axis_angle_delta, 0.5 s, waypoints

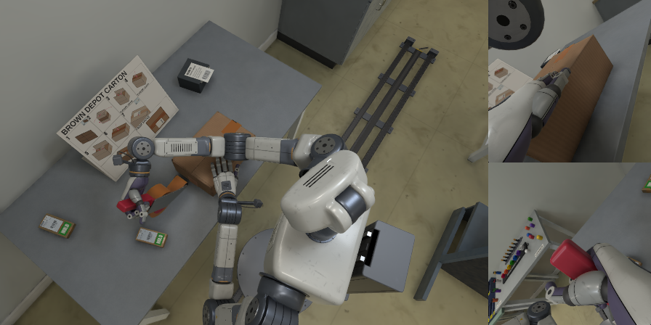R 503 137 291, -80 56 -21, 58 65 -49, 0, tips 40 31 122, 19 33 76, 5 32 75, -9 28 72, -19 29 74. L 360 -153 68, 18 -28 -94, -50 80 -33, 30, tips 56 -104 74, 26 -144 97, 4 -155 101, -18 -145 97, -40 -123 85. Base. Camera 167 217 1227, 14 -37 -92, -91 -40 3

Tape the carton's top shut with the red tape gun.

right position: -0.1 -0.9 -5.0; rotation: -1.00 -0.05 0.00 4.3; thumb: 0.0 0.1 0.0; index: 0.0 0.1 -0.2; middle: 0.0 0.1 -0.4; ring: 0.0 0.1 -0.5; little: 0.3 0.0 -0.4
left position: 0.0 0.0 -0.3; rotation: 0.80 0.60 -0.07 1.1; gripper: 2.8; thumb: 0.0 0.0 0.0; index: 0.0 0.2 0.2; middle: 0.0 0.3 0.4; ring: 0.0 0.2 0.2; little: 0.0 0.0 0.0
base: 0.0 0.0 0.0
